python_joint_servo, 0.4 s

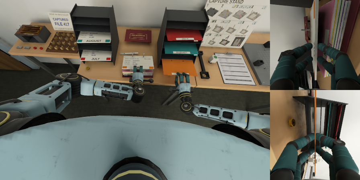R joints 28 67 -90 114 -65 -68 128, 459 -267 88, 100 2 -9, 9 0 100, 0, tips 19 -6 130, 19 7 131, -19 6 131, -19 -6 130. L joints 49 18 -101 101 -24 -90 103, 487 7 84, 94 3 -34, -34 -1 -94, 11, tips 19 13 130, 19 -13 131, -19 -13 131, -19 13 131. Torso joints 699. Base. Head 4 67. Camera 111 2 615, 39 3 -92, 6 -100 0
right.servo_j([0.485, 1.163, -1.571, 1.994, -1.142, -1.182, 2.226])
right.gripper.move(0.000)
right.move_thumb(0.019, -0.006, 0.130)
right.move_index(0.019, 0.007, 0.131)
right.move_middle(-0.019, 0.006, 0.131)
right.move_ring(-0.019, -0.006, 0.130)
left.servo_j([0.850, 0.312, -1.764, 1.759, -0.423, -1.563, 1.804])
left.gripper.move(0.011)
left.move_thumb(0.019, 0.013, 0.130)
left.move_index(0.019, -0.013, 0.131)
left.move_middle(-0.019, -0.013, 0.131)
left.move_ring(-0.019, 0.013, 0.131)
torso.move(0.699)
base.move(0.000, 0.000, 0.000)
head.move(0.063, 1.166)

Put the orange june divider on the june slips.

right.servo_j([0.381, 1.045, -1.595, 2.114, -1.242, -1.413, 2.047])
right.move_thumb(0.019, 0.012, 0.121)
right.move_index(0.019, -0.018, 0.116)
right.move_middle(-0.019, -0.019, 0.115)
right.move_ring(-0.019, 0.017, 0.115)
left.servo_j([0.849, 0.468, -1.793, 1.944, -0.465, -1.601, 1.807])
left.move_thumb(0.019, 0.013, 0.131)
left.move_middle(-0.019, -0.014, 0.131)
left.move_ring(-0.019, 0.014, 0.130)
